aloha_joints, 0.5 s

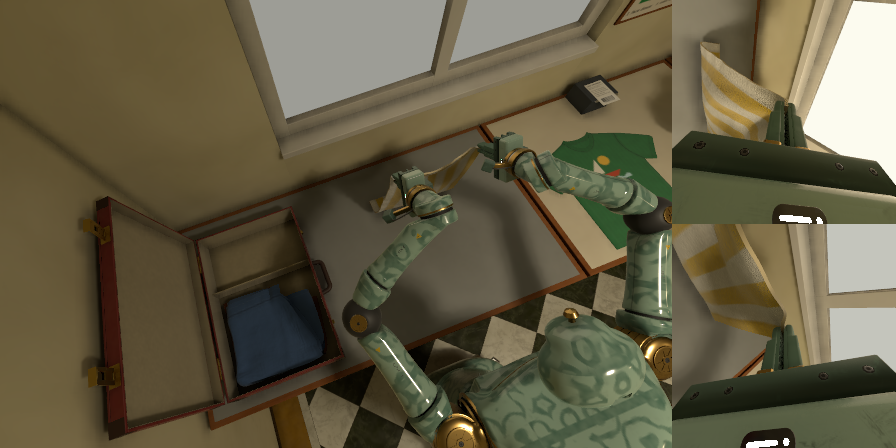R joints 135 29 -86 86 -142 92 -59, 724 -140 356, 82 1 -57, 57 0 82, 3. L joints 123 23 -70 84 85 -105 -1, 726 113 352, 83 -1 -56, 56 0 83, 3. Torso joints 142. Base. Camera 324 379 1110, 41 -8 -91, -34 -94 -7
[2.144, 0.398, -1.217, 1.474, 1.484, -1.835, -0.026, 0.03, 2.348, 0.505, -1.506, 1.496, -2.486, 1.604, -1.028, 0.02, 0.142, 0.000, 0.000, 0.000]

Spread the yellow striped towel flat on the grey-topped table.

[2.142, 0.474, -1.262, 1.668, 1.708, -1.984, 0.177, 0.00, 2.356, 0.584, -1.533, 1.707, -2.430, 1.733, -0.977, 0.00, 0.142, 0.000, 0.000, 0.000]
